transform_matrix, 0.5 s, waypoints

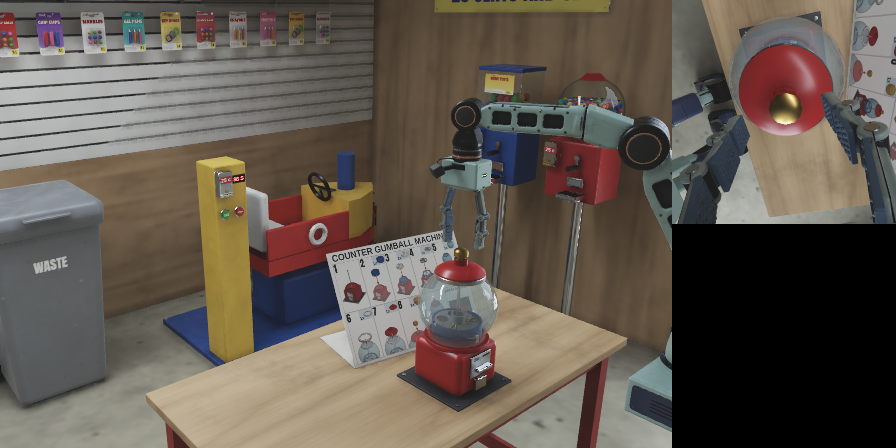R 480 249 1113, -2 0 -100, 100 7 -2, 74. Base. Camera -413 1361 1604, 73 -60 -31, -64 -77 0
matrix: -0.067 0.998 -0.016 0.480 0.998 0.067 0.001 0.249 0.002 -0.016 -1.000 1.113; gripper: 0.074
base: 0.000 0.000 0.000

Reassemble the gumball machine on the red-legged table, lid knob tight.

matrix: -0.067 0.998 -0.020 0.448 0.998 0.067 -0.002 0.232 -0.001 -0.020 -1.000 1.176; gripper: 0.090
